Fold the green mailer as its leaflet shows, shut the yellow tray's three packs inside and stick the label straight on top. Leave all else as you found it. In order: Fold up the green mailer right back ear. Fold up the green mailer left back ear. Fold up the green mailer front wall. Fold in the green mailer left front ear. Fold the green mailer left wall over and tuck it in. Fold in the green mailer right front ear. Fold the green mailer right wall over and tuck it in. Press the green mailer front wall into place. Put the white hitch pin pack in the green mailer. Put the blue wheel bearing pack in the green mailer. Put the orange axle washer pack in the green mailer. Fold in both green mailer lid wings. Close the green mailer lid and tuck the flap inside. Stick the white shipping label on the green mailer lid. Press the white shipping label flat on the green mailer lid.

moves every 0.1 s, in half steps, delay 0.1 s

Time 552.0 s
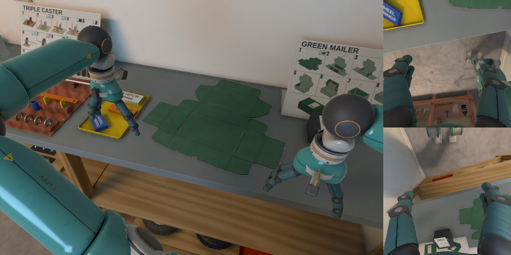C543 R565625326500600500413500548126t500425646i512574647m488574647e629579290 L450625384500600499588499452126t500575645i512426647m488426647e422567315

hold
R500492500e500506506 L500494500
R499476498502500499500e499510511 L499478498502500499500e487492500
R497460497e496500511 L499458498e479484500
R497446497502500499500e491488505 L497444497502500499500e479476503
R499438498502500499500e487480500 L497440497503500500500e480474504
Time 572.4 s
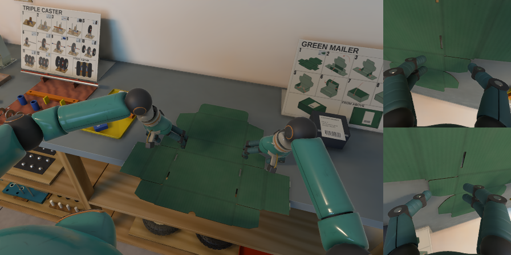C543 R561660385478588542406469514056t500462645i512535647m488535647e577628288 L490661395529592525408520534080t500550646i512453647m488453647e400618365

R523498502507492523500t500504500i500495500m500495500 L545504403496498514500
R518500503507490523500i500498500m500498500 L544504404495498512500
R517504504507490520500t500510499i500492499m500492499 L544504404495496512500
R515504503507492520500t500503500i500498500m500498500 L545504403495496512500
R517504501507492523500i500501500m500501500 L545504403495496512500
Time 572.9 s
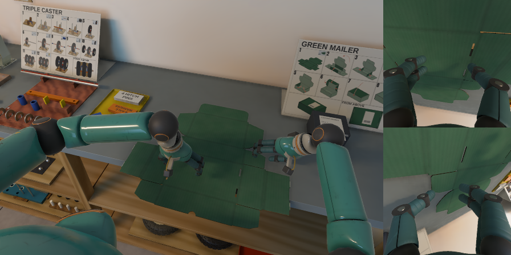C543 R566660386457578545414450504041t500471645i512528646m488528646e577630288 L502662368517596522405510530080t500549646i512453647m488453647e418619362

R518504503507490523500t500497500 L544504404495496515500
R517504504507492520500t500498500i500502500m500502500 L541504409495498512500
R510504502505496512500 L525502444497498508500
R503502500500498503500
L500500500
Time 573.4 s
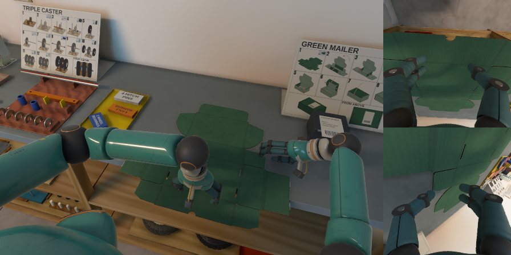C543 R569660386443569546422438496046t500468645i512531647m488531647e575630291 L509662350508598520404502528080t500549646i512453647m488453647e433618356

hold
hold
hold
hold
R503502500 L501502502
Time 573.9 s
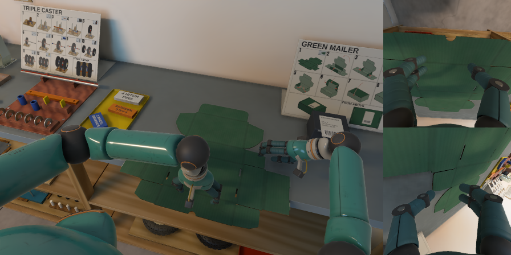C543 R569660386443569545422438496046t500468645i512531647m488531647e575630291 L509662350508598519404502528080t500549646i512453647m488453647e433618356

hold
R500502500
hold
hold
R500508500 L497524497500502500500
R498514501 L495544497
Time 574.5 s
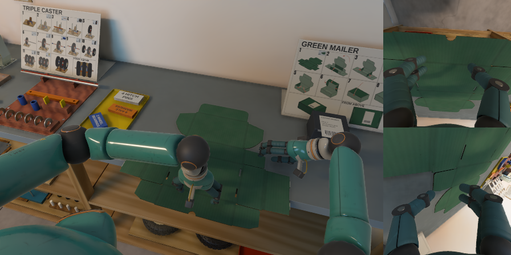C543 R569661386443569545422438496046t500468645i512531647m488531647e575630291 L509664350508598519404502528080t500549646i512453647m488453647e433619356

R497518500 L495544497
R497514500 L497530500
R499514498 L500524500
R496516501 L500522500
R481510506 L500514500
